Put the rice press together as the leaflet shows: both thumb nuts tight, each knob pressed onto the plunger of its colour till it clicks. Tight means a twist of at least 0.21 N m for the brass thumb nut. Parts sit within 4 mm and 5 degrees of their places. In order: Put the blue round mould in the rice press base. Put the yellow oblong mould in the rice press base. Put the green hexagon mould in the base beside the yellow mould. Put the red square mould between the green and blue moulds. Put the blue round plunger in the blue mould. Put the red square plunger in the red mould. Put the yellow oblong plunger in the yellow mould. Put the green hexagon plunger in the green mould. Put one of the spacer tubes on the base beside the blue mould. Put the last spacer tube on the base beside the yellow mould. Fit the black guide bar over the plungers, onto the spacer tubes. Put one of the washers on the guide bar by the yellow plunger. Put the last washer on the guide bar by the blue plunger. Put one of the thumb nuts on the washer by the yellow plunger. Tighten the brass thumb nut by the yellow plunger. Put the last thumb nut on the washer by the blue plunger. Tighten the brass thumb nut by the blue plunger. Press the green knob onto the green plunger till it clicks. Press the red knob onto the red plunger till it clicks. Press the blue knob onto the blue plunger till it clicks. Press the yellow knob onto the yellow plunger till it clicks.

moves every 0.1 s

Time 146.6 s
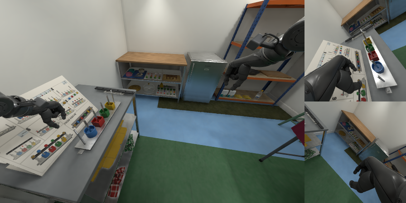C539 R580551339500600501490499599012t514528625i515566626m506543574r490541566l478539560e627535258 L396589320500600500510500401021t515478624i515429625m506457574r490460566l479461560e362561229 E494533

hold
hold
hold
hold
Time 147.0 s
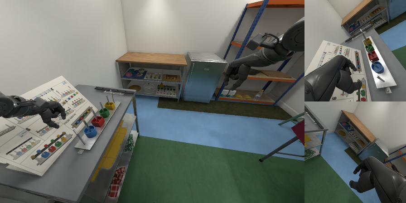C539 R579551339500600501490499599012t514528625i515566626m506543574r490541566l478539560e627535259 L396589320500600500510500401021t515478624i515429625m506457574r490460566l479461560e362561229 E494533

L500487499500497500500
L500473499500494499500
L500458500501491498500
L499450500501488498500
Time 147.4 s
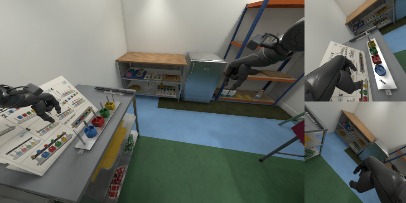C539 R579551339500600501490499599012t514528625i515566626m506543574r490541566l478539560e627535259 L395576320502600501520500402021t515478624i515429625m506457574r490460566l479461560e363560232 E494533

L495445499500486498500
L488446498500485498500
L476452496500485498500
L464461494501487498500
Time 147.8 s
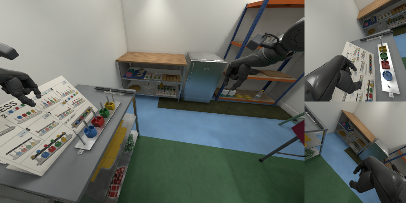C539 R579551339500600501490499599012t514528625i515566626m506543574r490541566l478539560e627535258 L388555319505600502540500409021t515478624i515429625m506457574r490460566l479461560e365555241 E494533

L454474493501489499500
L447485492501491499500e496494486
L444494492501492499500e495496482
L444498492501493499500e495497481
